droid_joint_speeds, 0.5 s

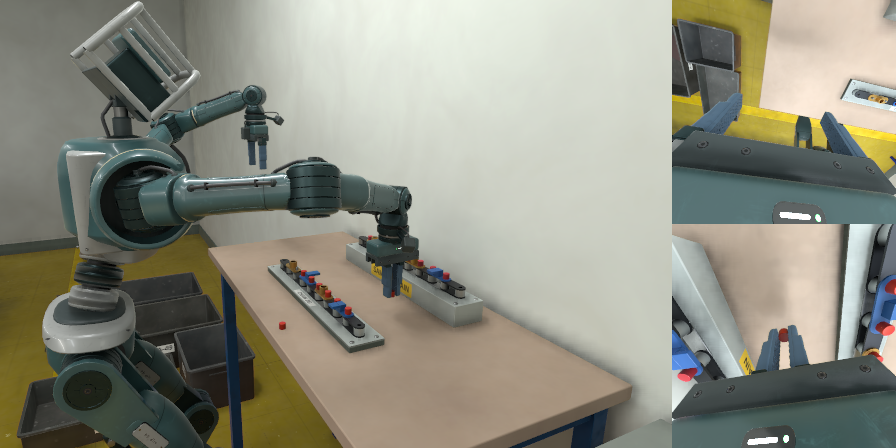R joints 100 42 -112 80 -80 76 -57, 542 -266 906, 1 0 -100, -100 -6 -1, 13. L joints 128 64 -104 96 109 -108 32, 421 364 1130, 0 0 -100, 0 -100 0, 110. Torso joints 372. Base. Camera 3 -1126 1316, 41 88 -25, 91 -42 0

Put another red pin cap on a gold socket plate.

[0.12, -0.21, 0.08, 0.44, 0.02, 0.07, 0.67, 1.00, 0.00, 0.00, 0.00, 0.00, 0.00, 0.00, 0.00, 0.00, 0.000, 0.000, 0.000, 0.000]
